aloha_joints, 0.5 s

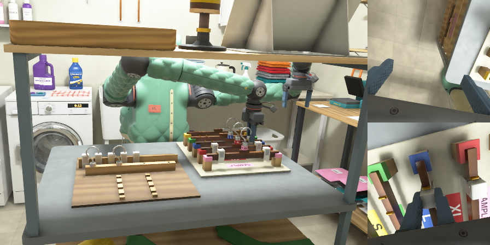R joints 115 -1 -102 94 114 -77 -1, 612 300 83, 0 0 -100, 100 0 0, 20. L joints 145 88 -116 119 106 -114 34, 516 565 208, 0 0 -100, 0 -100 0, 110. Torso joints 483. Base. Camera 1830 -345 500, -93 26 -26, 26 97 5
[2.533, 1.532, -2.022, 2.074, 1.855, -1.995, 0.594, 1.00, 2.002, -0.015, -1.775, 1.635, 1.992, -1.343, -0.015, 0.18, 0.483, 0.000, 0.000, 0.000]

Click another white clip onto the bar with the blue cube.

[2.533, 1.532, -2.022, 2.075, 1.855, -1.995, 0.595, 1.00, 2.007, -0.014, -1.767, 1.630, 1.999, -1.355, -0.014, 0.38, 0.483, 0.000, 0.000, 0.000]
